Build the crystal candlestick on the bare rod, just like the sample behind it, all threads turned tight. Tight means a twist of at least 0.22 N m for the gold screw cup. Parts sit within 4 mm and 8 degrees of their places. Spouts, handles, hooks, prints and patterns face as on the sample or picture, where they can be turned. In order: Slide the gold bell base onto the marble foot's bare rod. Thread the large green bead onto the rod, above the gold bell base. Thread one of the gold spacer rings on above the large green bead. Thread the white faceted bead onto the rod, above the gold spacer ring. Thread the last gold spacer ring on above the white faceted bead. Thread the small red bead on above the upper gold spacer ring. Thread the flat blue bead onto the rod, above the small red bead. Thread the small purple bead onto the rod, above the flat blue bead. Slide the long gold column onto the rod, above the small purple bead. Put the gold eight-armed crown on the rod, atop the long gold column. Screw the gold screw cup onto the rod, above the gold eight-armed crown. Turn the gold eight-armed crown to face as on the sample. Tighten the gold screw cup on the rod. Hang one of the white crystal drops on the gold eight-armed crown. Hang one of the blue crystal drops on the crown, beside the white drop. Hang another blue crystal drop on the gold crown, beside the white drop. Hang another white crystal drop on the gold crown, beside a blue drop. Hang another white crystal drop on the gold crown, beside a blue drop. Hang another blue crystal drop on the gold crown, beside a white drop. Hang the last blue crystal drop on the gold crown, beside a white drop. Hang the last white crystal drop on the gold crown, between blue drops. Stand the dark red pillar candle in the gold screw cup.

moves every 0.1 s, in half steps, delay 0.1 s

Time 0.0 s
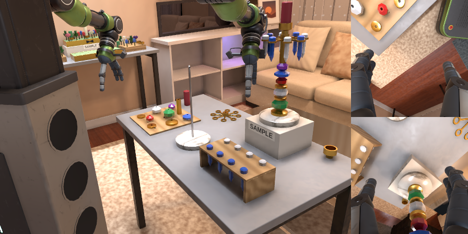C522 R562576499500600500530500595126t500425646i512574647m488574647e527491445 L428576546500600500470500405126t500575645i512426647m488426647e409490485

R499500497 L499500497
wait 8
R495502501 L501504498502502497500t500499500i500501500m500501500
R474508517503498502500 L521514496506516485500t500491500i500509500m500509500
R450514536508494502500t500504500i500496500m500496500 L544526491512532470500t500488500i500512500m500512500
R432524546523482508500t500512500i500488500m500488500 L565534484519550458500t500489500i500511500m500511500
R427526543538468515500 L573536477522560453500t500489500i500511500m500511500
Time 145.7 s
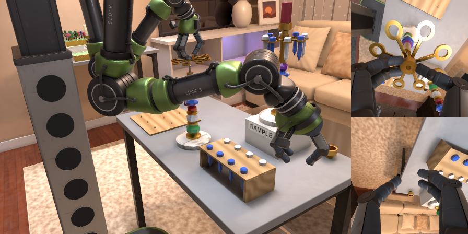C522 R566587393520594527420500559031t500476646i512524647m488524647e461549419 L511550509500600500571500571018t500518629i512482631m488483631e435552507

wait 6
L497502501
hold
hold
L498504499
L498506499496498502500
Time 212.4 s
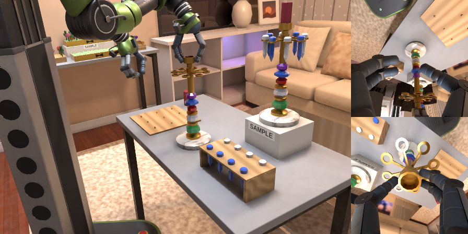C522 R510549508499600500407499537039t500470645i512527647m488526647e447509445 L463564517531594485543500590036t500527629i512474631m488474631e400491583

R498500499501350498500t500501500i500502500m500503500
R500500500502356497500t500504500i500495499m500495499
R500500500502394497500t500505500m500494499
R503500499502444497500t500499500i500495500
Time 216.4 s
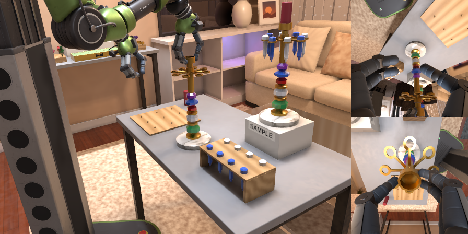C522 R510549508500600500418500443035t500472645i512525647m488524647e442513434 L463564517531594485543500590036t500527629i512474631m488474631e400491583

Rt500508498i500492498m500493498
Rt500507499
R499500497500508500500
R499500497500546500500
R500502496500592500500
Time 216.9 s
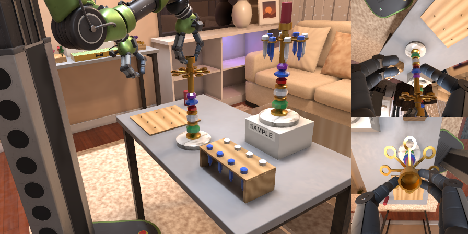C522 R510549508500600500417500445034t500473645i512525647m488524646e442513434 L463564517531594485543500590036t500527629i512474631m488474631e400491583

R500502496500628500500
R499500497501646498500
R500500496499652497500
R499500497499646497500t500506499i500495499m500495499
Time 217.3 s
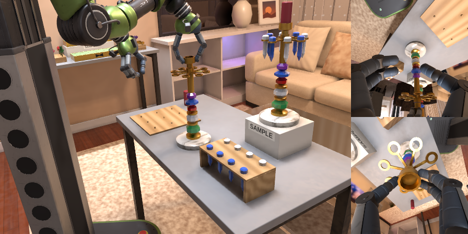C522 R510549508499600500400499506033t500473645i512524647m488523646e443511439 L463564517531594485543500590036t500527629i512474631m488474631e400491583

R500500496499608497500t500502500i500498500m500498500
R499500497499558497500t500499500i500501500m500501500
R499500497498484499500t500498500i500502500m500502500
R499502497500420500500t500497500i500503500m500503500
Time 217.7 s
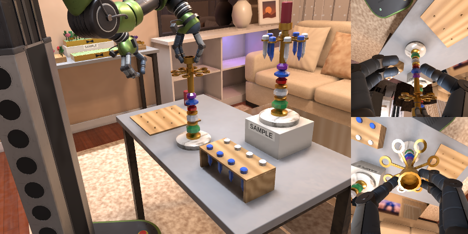C522 R511549508500600500418500557036t500472645i512525647m488525647e448508447 L463564517531594485543500590036t500527629i512474631m488474631e400491583

R499502497500376500500t500497500
R499500497500356500500t500498500
R498500499501350498500t500501500i500502500m500503500
R500498500502356497500t500504500i500495499m500495499
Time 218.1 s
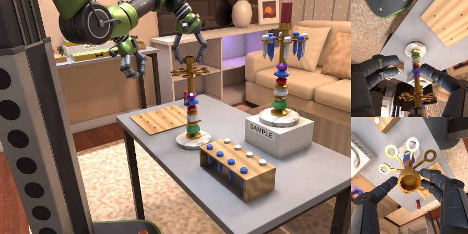C522 R510549508498600499400498498041t500469645i512528647m488527647e444511440 L463564517531594485543500590036t500527629i512474631m488474631e400491583

R500500500502394497500t500505500i500494499
R502498501502444497500t500499500m500495500
R501500498501516498500t500501500i500499500m500500501
R499500497501580498500t500504499i500497499m500498499
